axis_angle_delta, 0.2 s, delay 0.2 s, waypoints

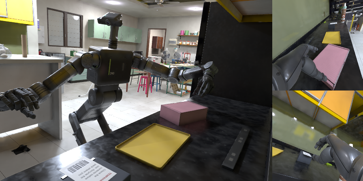R 469 -635 145, 86 30 -41, 44 -2 90, 22, tips 15 28 125, 24 65 125, 6 66 125, -10 40 66, -21 39 59. L 612 191 137, -21 -46 -86, -71 68 -19, 96, tips 15 12 123, 24 -106 124, 7 -105 125, -10 -40 66, -21 -39 60. Base. Camera 1099 -795 371, -69 69 -23, 69 72 8

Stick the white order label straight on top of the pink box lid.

right position: 0.0 -0.2 -0.1; rotation: 0.20 0.82 0.54 0.1; gripper: 2.2; thumb: 0.0 0.0 0.0; index: 0.0 0.0 0.0; middle: 0.0 0.0 0.0; ring: 0.0 -0.1 0.0; little: 0.0 0.0 0.0
left position: 0.0 -0.1 0.0; rotation: 0.72 0.69 -0.03 0.1; thumb: 0.0 -0.1 0.0; index: 0.0 0.0 0.0; middle: 0.0 0.0 0.0; ring: 0.0 0.0 -0.1; little: 0.0 0.0 0.0
base: 3.5 -12.7 14.3
